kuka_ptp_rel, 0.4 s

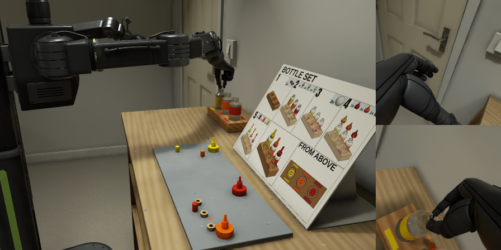R joints 92 11 -91 57 70 -59 37, 695 -14 134, 1 -1 -100, 97 25 0, 3, tips 13 28 105, 13 50 106, 6 36 57, -8 34 51, -18 34 46. L joints 107 90 -97 126 -124 50 -68, 522 332 254, 55 -57 -61, -72 -70 0, 81, tips 13 10 103, 18 -89 104, 3 -90 105, -11 -90 102, -24 -88 86. Torso joints 694. Base. Camera 3 -1088 406, 42 85 -33, 89 -45 0

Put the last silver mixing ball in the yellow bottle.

R: PTP_REL {A1 0.14, A2 0.16, A3 0.24, A4 0.10, A5 0.34, A6 -0.14, A7 -0.77}
R: GRIP(7.1)
R: SET_thumb({thumb_x -0.2, thumb_y -4.0, thumb_z 0.6})
R: SET_index({index_x -0.3, index_y 6.2, index_z 0.3})
